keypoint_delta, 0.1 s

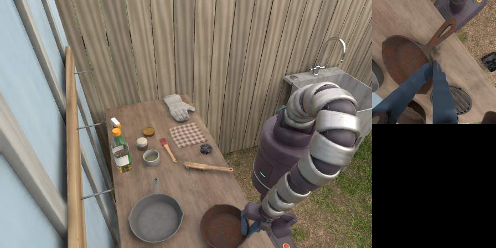R 259 1036 503, -23 97 7, 94 23 -25, 5. Camera 1967, 0 65 76, 100 0 0

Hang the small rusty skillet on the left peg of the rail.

R479466503537511492529503493
